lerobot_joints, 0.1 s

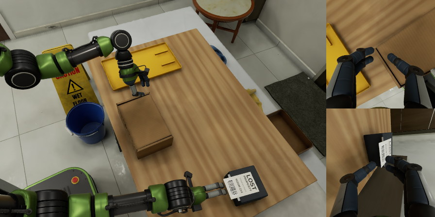R joints 17 15 67 2 -57 -5, 698 -402 915, 88 -21 -42, 41 -10 91, 21, tips 0 -19 145, 12 19 146, -12 19 147. L joints -4 22 76 38 -101 48, 643 98 973, 39 -17 -91, -66 -74 -15, 30, tips 0 24 145, 12 -23 147, -12 -24 147. Torso joints 768. Base. Camera 402 -456 1775, 28 45 -85, 88 -48 4
{"right_j1.pos": 17.4, "right_j2.pos": 15.2, "right_j3.pos": 67.1, "right_j4.pos": 2.1, "right_j5.pos": -57.1, "right_j6.pos": -4.7, "right_grip.pos": 17, "right_thumb_x.pos": 0.0, "right_thumb_y.pos": -19.3, "right_thumb_z.pos": 145.2, "right_index_x.pos": 11.5, "right_index_y.pos": 18.9, "right_index_z.pos": 146.5, "right_middle_x.pos": -11.5, "right_middle_y.pos": 18.7, "right_middle_z.pos": 146.5, "left_j1.pos": -3.6, "left_j2.pos": 22.3, "left_j3.pos": 75.6, "left_j4.pos": 38.2, "left_j5.pos": -101.2, "left_j6.pos": 48.1, "left_grip.pos": 24, "left_thumb_x.pos": 0.0, "left_thumb_y.pos": 24.3, "left_thumb_z.pos": 145.4, "left_index_x.pos": 11.5, "left_index_y.pos": -22.9, "left_index_z.pos": 146.7, "left_middle_x.pos": -11.5, "left_middle_y.pos": -23.6, "left_middle_z.pos": 146.7, "t1.pos": 768.2, "forward.pos": 0.0, "left.pos": 0.0, "turn_left.pos": 0.0}

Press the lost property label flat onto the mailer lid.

{"right_j1.pos": 17.0, "right_j2.pos": 20.0, "right_j3.pos": 58.1, "right_j4.pos": 2.0, "right_j5.pos": -53.0, "right_j6.pos": -4.4, "right_grip.pos": 16, "right_thumb_x.pos": 0.0, "right_thumb_y.pos": -19.6, "right_thumb_z.pos": 144.9, "right_index_x.pos": 11.5, "right_index_y.pos": 18.8, "right_index_z.pos": 146.5, "right_middle_x.pos": -11.5, "right_middle_y.pos": 18.5, "right_middle_z.pos": 146.6, "left_j1.pos": -3.6, "left_j2.pos": 22.3, "left_j3.pos": 75.6, "left_j4.pos": 38.3, "left_j5.pos": -101.2, "left_j6.pos": 48.1, "left_grip.pos": 24, "left_thumb_x.pos": 0.0, "left_thumb_y.pos": 24.3, "left_thumb_z.pos": 145.3, "left_index_x.pos": 11.5, "left_index_y.pos": -23.0, "left_index_z.pos": 146.7, "left_middle_x.pos": -11.5, "left_middle_y.pos": -23.2, "left_middle_z.pos": 146.6, "t1.pos": 768.2, "forward.pos": -0.1, "left.pos": -0.1, "turn_left.pos": 0.0}
